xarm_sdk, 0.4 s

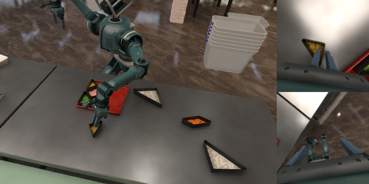R 378 -175 255, 0 0 -100, 0 -100 0, 110. L 567 555 31, 31 -4 -95, -27 -96 -4, 19. Base. Camera 892 1172 837, -54 -54 -65, -75 66 7
right.set_servo_cartesian([377.7, -175.4, 255.1, -180.0, 0.0, 0.0])
right.set_gripper_position(850)
left.set_servo_cartesian([566.8, 555.3, 30.9, -177.3, -17.8, -16.4])
left.set_gripper_position(150)
base.move(0.0, 0.0, 0.0)

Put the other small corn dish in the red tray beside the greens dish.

left.set_servo_cartesian([566.8, 555.3, 31.0, -177.3, -17.8, -16.4])
left.set_gripper_position(3)
